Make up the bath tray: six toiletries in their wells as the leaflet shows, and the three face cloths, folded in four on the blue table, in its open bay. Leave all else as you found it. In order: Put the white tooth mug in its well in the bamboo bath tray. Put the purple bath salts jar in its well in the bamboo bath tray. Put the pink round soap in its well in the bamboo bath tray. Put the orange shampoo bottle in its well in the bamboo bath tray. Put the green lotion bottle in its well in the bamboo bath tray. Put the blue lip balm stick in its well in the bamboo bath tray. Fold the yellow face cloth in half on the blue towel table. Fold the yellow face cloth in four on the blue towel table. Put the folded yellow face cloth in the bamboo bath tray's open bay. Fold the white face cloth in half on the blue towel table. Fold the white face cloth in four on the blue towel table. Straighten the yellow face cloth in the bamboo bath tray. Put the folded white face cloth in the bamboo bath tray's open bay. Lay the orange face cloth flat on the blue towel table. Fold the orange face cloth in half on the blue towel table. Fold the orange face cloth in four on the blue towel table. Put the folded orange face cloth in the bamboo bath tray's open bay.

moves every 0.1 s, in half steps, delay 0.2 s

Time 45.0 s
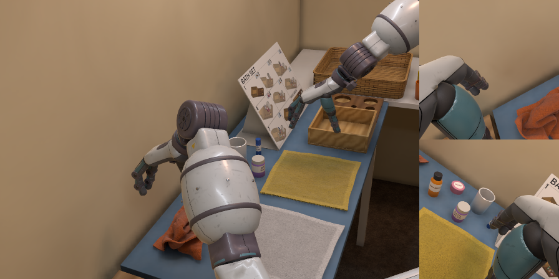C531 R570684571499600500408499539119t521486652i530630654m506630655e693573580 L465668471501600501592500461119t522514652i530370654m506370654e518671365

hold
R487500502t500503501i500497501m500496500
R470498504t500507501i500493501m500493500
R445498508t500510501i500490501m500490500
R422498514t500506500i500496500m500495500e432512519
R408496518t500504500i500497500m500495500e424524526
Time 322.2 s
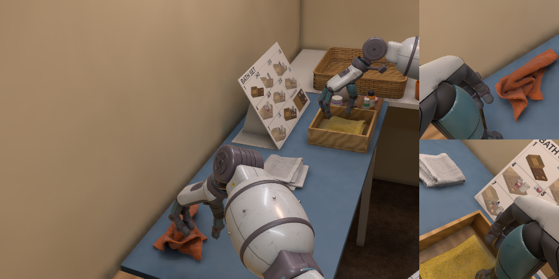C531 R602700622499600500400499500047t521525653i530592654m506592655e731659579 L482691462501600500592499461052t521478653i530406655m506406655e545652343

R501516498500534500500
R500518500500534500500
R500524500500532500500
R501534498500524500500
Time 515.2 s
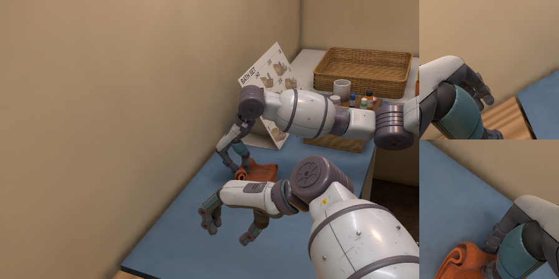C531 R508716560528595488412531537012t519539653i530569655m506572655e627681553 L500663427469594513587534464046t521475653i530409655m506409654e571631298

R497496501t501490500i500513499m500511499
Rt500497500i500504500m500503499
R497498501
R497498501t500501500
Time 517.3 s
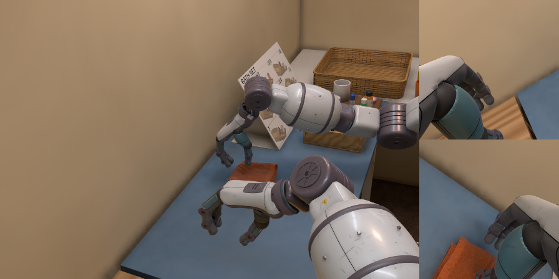C531 R506707560519598492410520538047t522524653i530592654m506591654e630681554 L500663427469594513587534464046t521475653i530409655m506409654e571631298

hold
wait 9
R499504502501500503500t500501500i500499500m500499500
R497508505502500505500t500505500i500496500m500496500
R498516508504500509500i500496500m500496500
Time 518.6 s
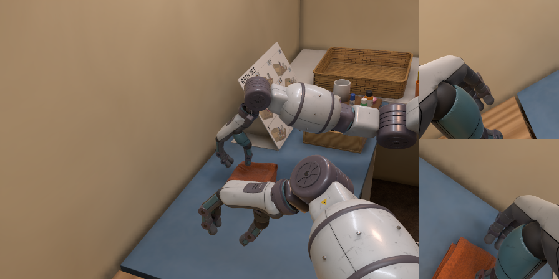C531 R506707560518598493410520538047t522524653i530591654m506591654e630682554 L500663427469594513587534464046t521475653i530409655m506409654e571631298

R497518510503500511500i500496500m500496500
R499524506502500508500i500499500m500500501
R501526503502500505500t500507499i500495500m500498500
R500526500t499501500i500499500m500499500
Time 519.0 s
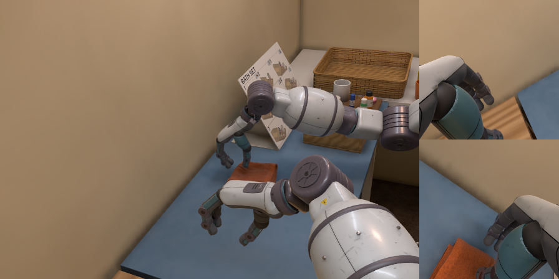C531 R506711562512599494409514538038t522529653i530587654m506587654e634684554 L500663427469594513587534464046t521475653i530409655m506409654e571631298

R503526499t500503499i500498499m500497499
R501522498t500498501i500501500m500499500
R503516499
R500506500
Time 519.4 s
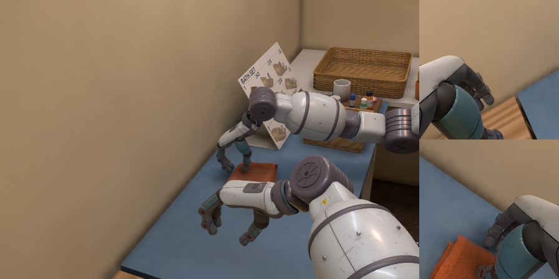C531 R506716562511599495408513538032t522532653i530585654m506585654e636686553 L500663427469594513587534464046t521475653i530409655m506409654e571631298

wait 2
R500500500
R500502500
R500504500
R500506500
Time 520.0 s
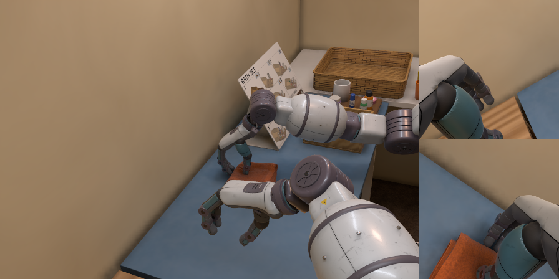C531 R506717562511599495408512538035t522530654i530586654m506585654e636686553 L500663427469594513587534464046t521475653i530409655m506409654e571631298

R500506500
hold
R500504500
R500504500
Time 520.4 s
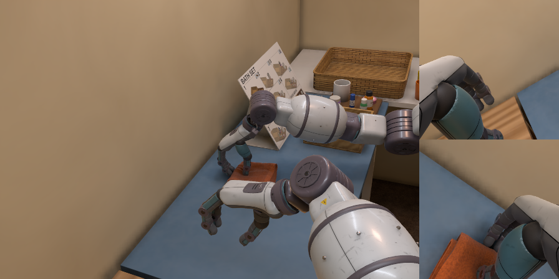C531 R506718562511599495408512538035t522530654i530586654m506585654e636686553 L500663427469594513587534464046t521475653i530409655m506409654e571631298

R500506500
R500506500
R500506500t500499499
R500506500
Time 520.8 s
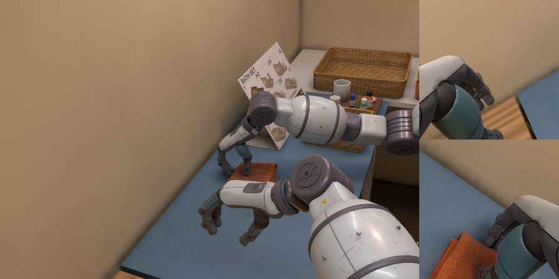C531 R506719562511599495408512538035t522531654i530586654m506585654e636686553 L500663427469594513587534464046t521475653i530409655m506409654e571631298

R500504500
hold
Rt500501500i500499500m500499500
Rt500505500i500497500m500498500
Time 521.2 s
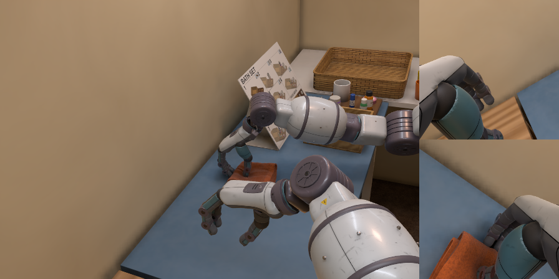C531 R506719562511599495408513538035t521530652i530585654m506585654e636687553 L500663427469594513587534464046t521475653i530409655m506409654e571631298

Rt500506499i500496499m500498499
hold
Rt500503500i500499500m500499500
Rt500500501
Rt500499501i500501501
Rm500499500
Rt501505499i500497499m500497499
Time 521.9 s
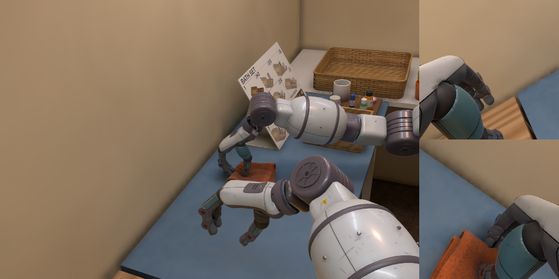C531 R506719562512599495408513538028t521534653i530582654m506583654e636687553 L500663427469594513587534464046t521475653i530409655m506409654e571631298

R500504500t501513497i500491498m500495499
Rt502521494i500486496m500493498
Rt502519494m500494498
Rt502514496i500492498m500495499
Rm500496499
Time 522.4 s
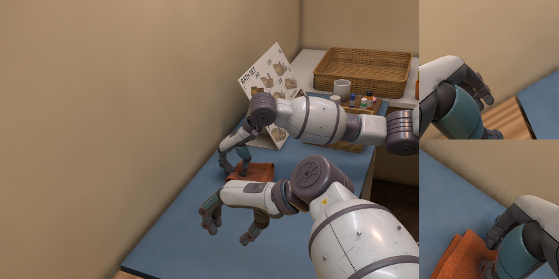C531 R506719562511599495408513538009t522546650i530573652m506577653e636687552 L500663427469594513587534464046t521475653i530409655m506409654e571631298

R500504500t501512497i499492498m500496500
Rt501513496i499491497m500495499
Rt501514496i499490497
Ri500489497m501495498
Rt502514495m501495499
Rt502515495i500488497m500494499
